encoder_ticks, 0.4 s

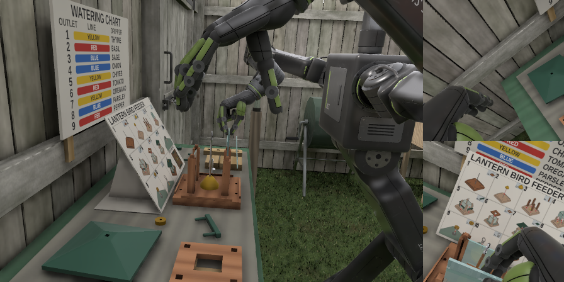R joints 105 32 -104 136 49 -77 119, 397 -21 1039, 9 28 -95, 100 -4 8, 0, tips 15 39 124, 24 52 125, 6 53 125, -10 43 56, -22 42 51. L joints 50 90 -11 90 90 -93 0, 388 544 1209, 0 0 -100, -100 0 0, 96, tips 15 12 123, 21 -106 124, 4 -106 125, -13 -107 122, -28 -104 102. Torso joints 450. Base. Camera 382 971 1271, 7 -96 -26, -100 -8 4
3242,2418,869,3594,2607,1170,3407,0,15,39,124,24,52,125,6,53,125,-10,43,56,-22,42,51,2618,3069,1927,3071,3069,995,2047,96,15,12,123,21,-106,124,4,-106,125,-13,-107,122,-28,-104,102,450,0,0,2048

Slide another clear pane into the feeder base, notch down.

3158,2401,801,3585,2470,1173,3451,0,18,58,116,21,42,121,6,46,121,-11,43,56,-22,41,51,2617,3072,1926,3071,3072,998,2047,96,15,12,123,21,-106,124,4,-106,125,-13,-107,122,-28,-104,102,450,0,0,2048
